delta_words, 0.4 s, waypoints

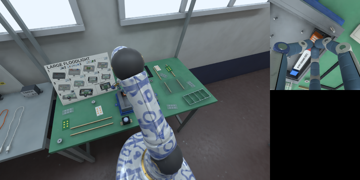R -77 649 531, -1 100 0, -30 0 95, 4, tips 0 -14 144, 10 2 144, -6 4 144. Base. Camera 1537, 0 77 64, 100 0 0

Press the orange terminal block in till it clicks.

R down 17 tipright 1 open 35t500532477i465481463m535480461 B500500500
